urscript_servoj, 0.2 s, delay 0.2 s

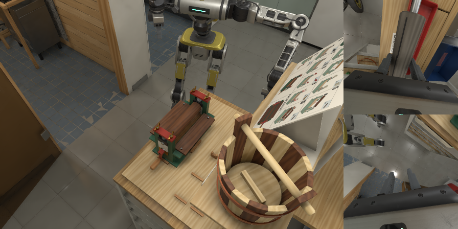R joints 139 33 -112 99 -49 92 124, 389 -128 1180, 0 0 -100, 91 43 0, 34. L joints 85 90 -125 102 -109 52 3, 297 506 771, 4 12 -99, 31 94 13, 48. Torso joints 419. Base. Camera 1402 304 1932, -58 -22 -79, -33 94 -2
servoj([2.4273, 0.5692, -1.9502, 1.7232, -0.8638, 1.6058, 2.1586]) # right
rq_move(175) # right
servoj([1.4889, 1.5664, -2.1758, 1.7741, -1.9035, 0.8990, 0.0499]) # left
rq_move(145) # left
set_torso([0.419])
set_base([0.000, 0.000, 0.0000])

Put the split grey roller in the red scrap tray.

servoj([2.4285, 0.5717, -1.9502, 1.7250, -0.8636, 1.6063, 2.1584]) # right
servoj([1.2461, 1.3510, -2.1550, 1.3706, -1.7456, 0.6289, -0.1020]) # left
rq_move(168) # left
set_base([0.000, 0.000, -0.0001])
